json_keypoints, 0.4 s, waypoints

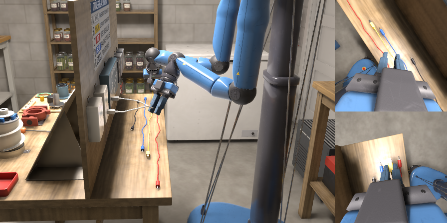R 418 -382 62, 2 -45 -90, -100 -2 -1, 12. L 402 88 114, 41 44 -80, 75 -66 2, 22. Base. Camera 385 1402 601, -2 -94 -35, -100 2 1
{"right": {"points": [415.3, -329.0, 169.1, 433.4, -382.1, 61.8, 401.7, -382.8, 61.5]}, "left": {"points": [353.5, 35.4, 210.2, 418.0, 74.2, 114.4, 386.7, 101.9, 113.7]}, "base": [0.0, 0.0, 0.000]}

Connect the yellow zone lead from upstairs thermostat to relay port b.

{"right": {"points": [366.5, -435.7, 232.8, 389.0, -485.9, 125.7, 369.6, -490.4, 125.6]}, "left": {"points": [388.8, 12.6, 172.9, 433.0, 71.2, 75.7, 392.9, 82.7, 73.4]}, "base": [-0.2, 0.0, 0.000]}
